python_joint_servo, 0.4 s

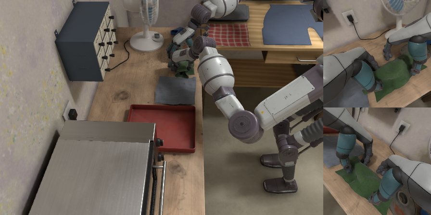R joints 73 61 -58 112 57 -51 32, 703 -240 842, -2 15 -99, 94 33 3, 86, tips 21 4 153, 30 111 155, 6 112 154. L joints 78 21 -66 106 29 -77 71, 698 -139 848, -4 -27 -96, -99 11 1, 45, tips 22 -23 154, 30 -86 155, 6 -90 155. Torso joints 437. Base. Camera 677 1075 1855, 8 -67 -74, -100 -7 -4
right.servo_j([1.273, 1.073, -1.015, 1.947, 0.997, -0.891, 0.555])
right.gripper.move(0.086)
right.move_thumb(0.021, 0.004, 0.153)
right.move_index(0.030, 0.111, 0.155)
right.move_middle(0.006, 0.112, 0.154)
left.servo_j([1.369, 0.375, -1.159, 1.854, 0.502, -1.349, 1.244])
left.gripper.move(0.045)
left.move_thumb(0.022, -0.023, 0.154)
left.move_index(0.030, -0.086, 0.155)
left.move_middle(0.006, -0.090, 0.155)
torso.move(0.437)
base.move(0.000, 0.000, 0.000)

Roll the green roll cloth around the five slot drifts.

right.servo_j([1.262, 1.083, -1.012, 1.963, 0.982, -0.891, 0.576])
right.move_thumb(0.021, 0.005, 0.152)
left.servo_j([1.368, 0.374, -1.161, 1.851, 0.499, -1.346, 1.244])
left.gripper.move(0.030)
left.move_thumb(0.021, -0.030, 0.152)
left.move_index(0.030, -0.084, 0.154)
left.move_middle(0.006, -0.087, 0.154)
